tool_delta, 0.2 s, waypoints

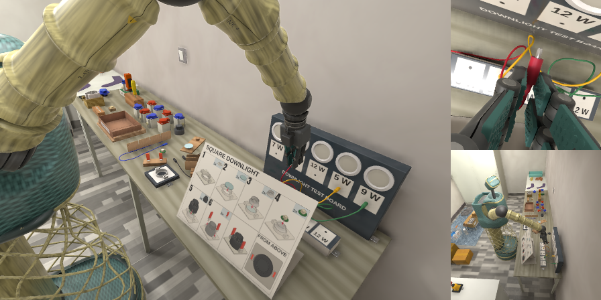R 257 452 670, 21 97 10, 65 -5 -76, 11. Base. Camera 685, 2 53 85, 100 -4 0

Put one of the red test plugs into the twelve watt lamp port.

R503533573505491501490 B500500500
